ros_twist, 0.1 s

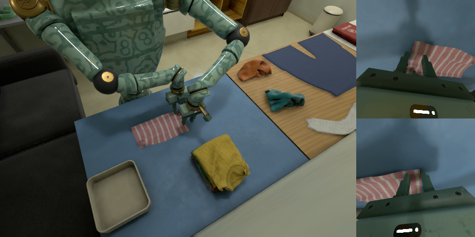R 294 179 17, 21 -2 -98, -9 99 -4, 29. L 391 187 51, -5 -12 -99, 9 -99 12, 34. Base. Camera 795 -32 746, -52 22 -83, 36 93 2

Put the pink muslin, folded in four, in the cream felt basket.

right_twist: {linear: {x: 0.010, y: -0.001, z: -0.010}, angular: {x: 0.00, y: 0.00, z: 0.00}}
right_gripper: {position: 0.024}
left_twist: {linear: {x: 0.000, y: 0.000, z: 0.000}, angular: {x: 0.00, y: 0.00, z: 0.00}}
left_gripper: {position: 0.034}
cmd_vel: {linear: {x: 0.000, y: 0.000}, angular: {z: 0.00}}
